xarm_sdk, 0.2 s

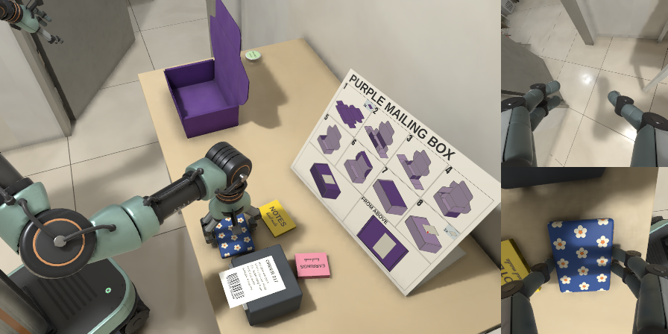R 392 -530 816, -1 1 -100, -86 50 1, 77, tips 0 -49 145, 12 45 147, -12 45 147. L 484 383 926, 63 27 -73, -9 -91 -41, 66, tips 0 42 145, 12 -41 147, -12 -41 146. Base. Camera 66 -905 1623, 47 45 -76, 69 -73 -1
right.set_servo_cartesian([391.6, -530.3, 816.4, 179.2, -0.1, -120.2])
right.set_gripper_position(516)
right.move_thumb(0.0, -49.1, 145.4)
right.move_index(11.5, 44.5, 146.6)
right.move_middle(-11.5, 44.6, 146.7)
left.set_servo_cartesian([483.7, 383.5, 926.4, -151.0, -33.1, -22.4])
left.set_gripper_position(445)
left.move_thumb(0.0, 41.8, 145.1)
left.move_index(11.5, -41.4, 146.7)
left.move_middle(-11.5, -41.4, 146.4)
base.move(0.0, 0.0, 0.0)

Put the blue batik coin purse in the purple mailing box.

right.set_servo_cartesian([391.5, -530.4, 816.4, 179.2, -0.1, -120.2])
right.set_gripper_position(403)
right.move_thumb(0.0, -28.0, 143.5)
right.move_index(11.5, 28.4, 144.6)
right.move_middle(-11.5, 28.3, 144.7)
left.move_thumb(0.0, 42.1, 144.9)
left.move_index(11.5, -42.0, 146.1)
left.move_middle(-11.5, -41.0, 146.3)
base.move(0.3, 0.0, 0.0)
